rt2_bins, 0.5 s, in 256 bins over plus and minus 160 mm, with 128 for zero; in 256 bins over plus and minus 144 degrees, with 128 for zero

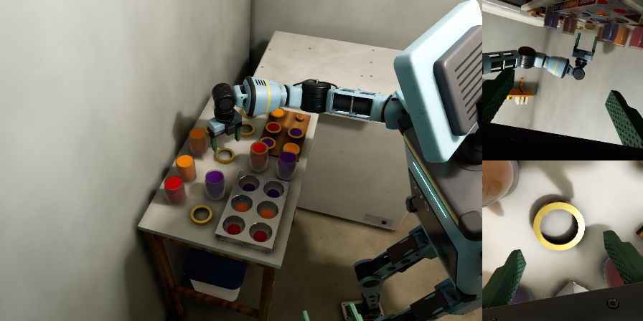R 599 -476 81, -1 0 -100, -91 -42 1, 86. L 439 206 192, 2 -98 -20, 100 2 0, 100. Base. Camera 687 484 1054, -10 -66 -74, -99 14 1

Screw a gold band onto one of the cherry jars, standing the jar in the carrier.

0 130 127 105 128 128 129 56 128 128 128 128 128 128 23 128 128 128
